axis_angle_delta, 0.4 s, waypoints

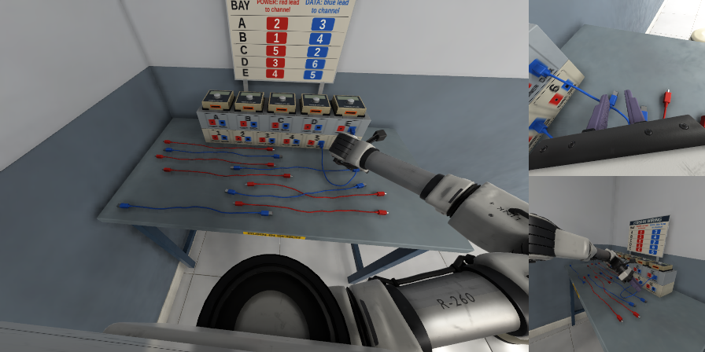R 730 -312 87, 46 -61 -65, -80 -60 0, 28. Base. Head 5 50. Camera 247 7 544, 64 6 -76, 9 -100 0

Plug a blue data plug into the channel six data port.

position: 1.6 -0.3 -2.7; rotation: -0.16 -0.08 -0.98 17.4
base: 0.0 0.0 0.0
